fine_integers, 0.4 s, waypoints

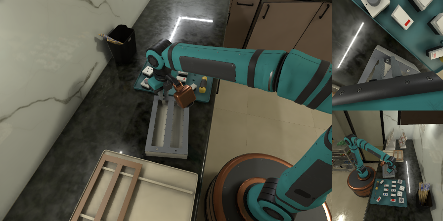R 572 -356 64, 0 0 -100, -76 -65 0, 18. Base. Camera 513 157 692, 6 -57 -82, -100 -6 -3
57228,-35584,6357,-28531,13051,8,1846,0,0,0

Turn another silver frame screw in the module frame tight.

57266,-35582,6286,-28598,13006,68,46,-7,-11,0
